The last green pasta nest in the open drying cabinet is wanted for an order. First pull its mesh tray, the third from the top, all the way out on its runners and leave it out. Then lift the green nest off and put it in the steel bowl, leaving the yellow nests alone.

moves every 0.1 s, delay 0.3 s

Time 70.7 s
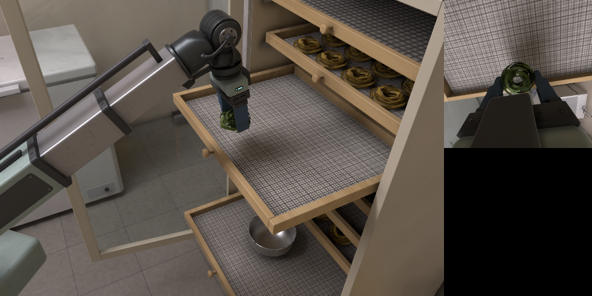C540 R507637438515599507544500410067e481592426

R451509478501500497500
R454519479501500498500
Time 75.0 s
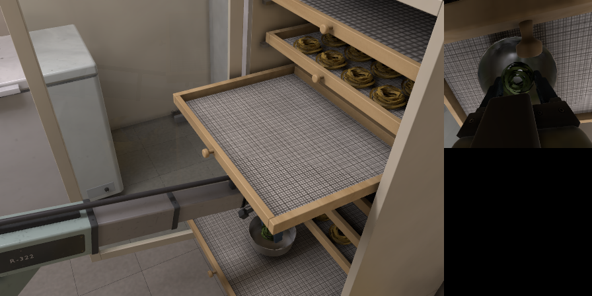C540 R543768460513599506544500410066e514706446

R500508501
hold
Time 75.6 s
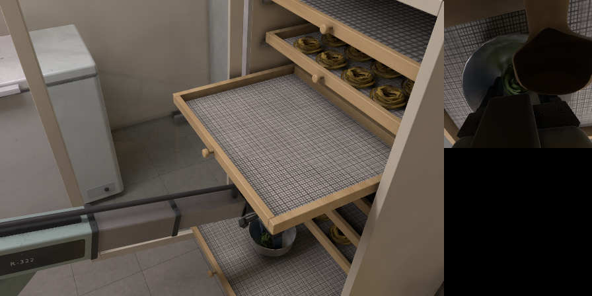C540 R544777461513599506544500410066e515715446

hold
R499495499
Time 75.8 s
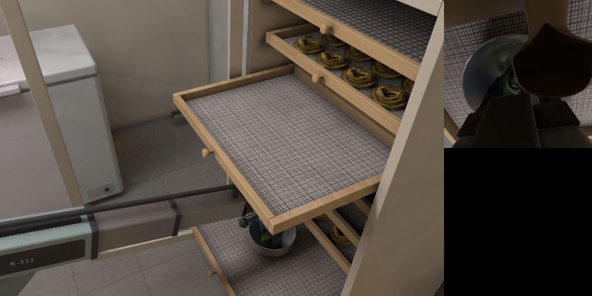C540 R544777461512599506544500410067e515714446

R497485498
R495474497
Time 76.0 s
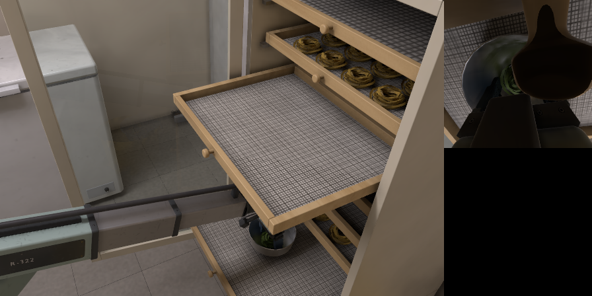C540 R544777461512599506544500410075e515714446

R493465497
R488460494
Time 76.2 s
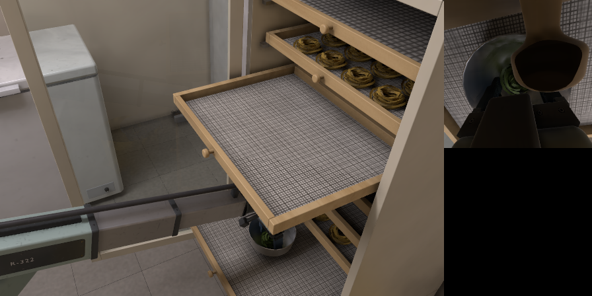C540 R543776460512599506544500410075e515714446

R482458491
R473463487
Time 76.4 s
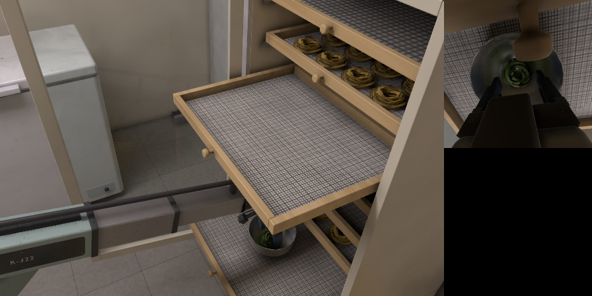C540 R542770460512599506544500410075e514709445

R467472484
R466481483
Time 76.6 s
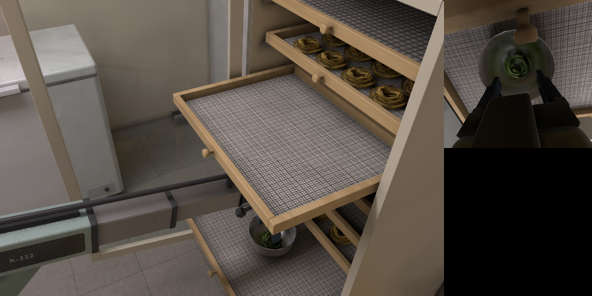C540 R540761458512599506544500410075e512702444

R469486485
R478492489500500500500
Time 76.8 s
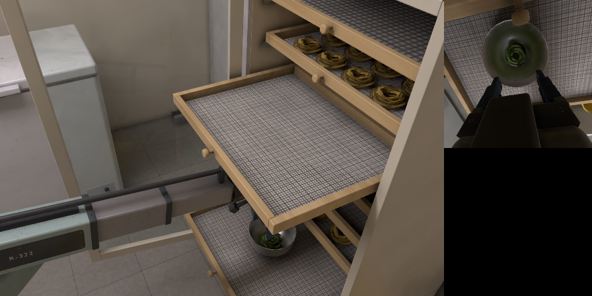C540 R534754455512599506544500410075e506695442

R490497495
hold
